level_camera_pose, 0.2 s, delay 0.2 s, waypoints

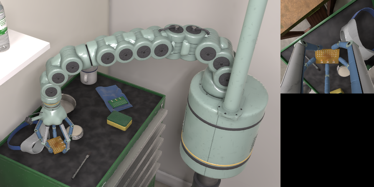R -255 1138 1098, 0 100 0, 38 0 92, 64, tips 0 -33 191, 31 -10 191, 27 37 191, -21 29 191, -44 -14 191. Camera 1212, 4 62 78, 100 -6 0
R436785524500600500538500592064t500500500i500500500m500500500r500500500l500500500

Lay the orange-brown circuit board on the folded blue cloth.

R444782543500600500511500599050t500505498i493508498m487487497r512489496l515510497
